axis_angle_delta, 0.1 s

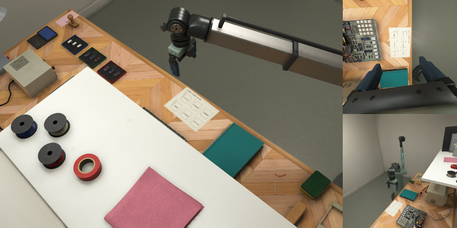R 959 -192 320, 1 -8 -100, -62 -78 6, 94. Camera 891 733 1297, 10 -58 -81, -99 1 -13

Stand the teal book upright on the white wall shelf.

stay
